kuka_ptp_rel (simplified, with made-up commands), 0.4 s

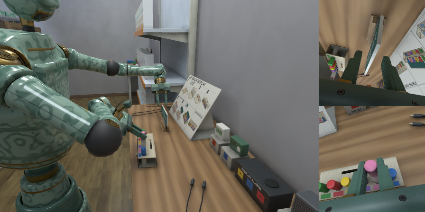R joints 66 22 -99 123 51 -130 -31, 442 -60 123, 79 -7 -61, -9 -100 0, 19. L joints 73 39 -63 49 135 -101 -56, 592 295 134, -1 -57 -82, 100 -2 -1, 36. Torso joints 330. Base. Camera 383 -779 506, 17 93 -33, 98 -18 -1

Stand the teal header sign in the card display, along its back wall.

R: PTP_REL {A1 -1.12, A2 -0.46, A3 -4.16, A4 -4.31, A5 -6.37, A6 6.24, A7 -0.54}
R: GRIP(15.0)
L: PTP_REL {A1 -1.87, A2 -2.18, A3 0.71, A4 -4.29, A5 -1.70, A6 1.60, A7 -4.15}
